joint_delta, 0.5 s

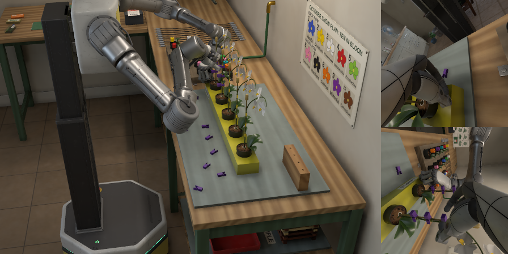R joints 37 45 -55 139 26 -61 -18, 534 -42 241, 71 6 -70, -7 100 2, 14, tips 16 30 122, 18 73 124, 7 47 76, -11 45 67. L joints 51 48 -62 100 105 -78 -101, 527 148 64, 11 -17 -98, 87 50 1, 0, tips 19 -46 120, 20 -55 121, 7 -49 67, -11 -47 60. Torso joints 813. Base. Camera 133 -1901 1163, 12 83 -54, 99 -16 -2

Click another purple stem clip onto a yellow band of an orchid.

R456511504535473505493499t500499499i500498500m499500504r500499504 L496496497492497503492500t503473487i505523485m500501501r500500500 T498 B500500500
